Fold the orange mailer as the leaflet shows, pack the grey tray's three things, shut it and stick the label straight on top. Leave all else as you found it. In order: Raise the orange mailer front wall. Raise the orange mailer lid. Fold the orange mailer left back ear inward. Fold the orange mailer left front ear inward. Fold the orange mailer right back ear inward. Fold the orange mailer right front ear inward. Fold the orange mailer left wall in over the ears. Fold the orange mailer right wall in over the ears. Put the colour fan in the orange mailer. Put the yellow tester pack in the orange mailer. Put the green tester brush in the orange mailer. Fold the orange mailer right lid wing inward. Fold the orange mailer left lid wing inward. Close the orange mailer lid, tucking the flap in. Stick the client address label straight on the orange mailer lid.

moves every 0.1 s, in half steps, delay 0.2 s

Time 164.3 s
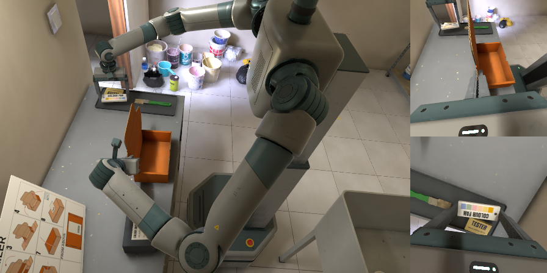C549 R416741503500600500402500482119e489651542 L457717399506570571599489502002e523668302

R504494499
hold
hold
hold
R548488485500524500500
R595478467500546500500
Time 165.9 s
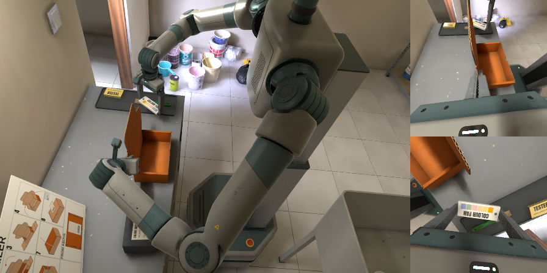C549 R466730483499600501425499566119e506659558 L457717399506571571599489502002e523668302

R537492354499560498500e457562375
R518494347500554500500e440538365
R507498345500550500500e427508364
R502498347498548501500e433500362
R502498347498550501500e439490361 L502500501
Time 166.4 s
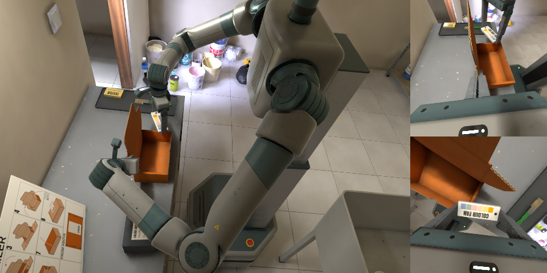C549 R477728454500600501463499593119e500671538 L457717399506570571599489502002e523668302

R502504355498548501500e457498365
R502532390498536501500e484510397
R504568435498520501500e511528439
R502596475e527538476
R501606496e531538492
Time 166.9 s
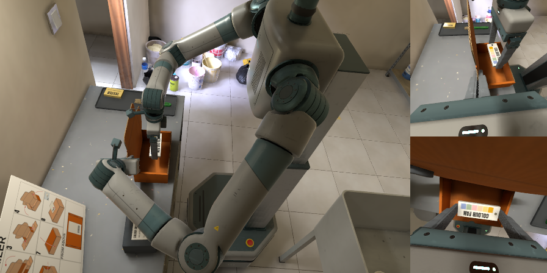C549 R477731424501600501496499600119e489671508 L457717399506570571599489502002e523669302

R501588502
R503562503
R502532501
R503514503501500502510
hold
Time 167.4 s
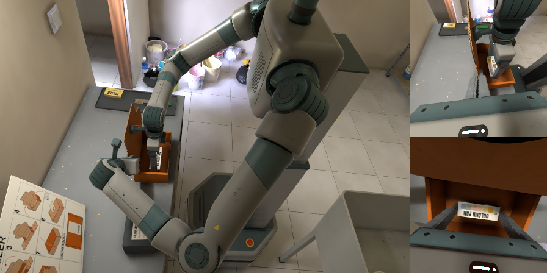C549 R477749421501600500498500600119e494678504 L457717399506570571599489502002e523668302

hold
R501498502
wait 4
R501498504
hold
hold
hold
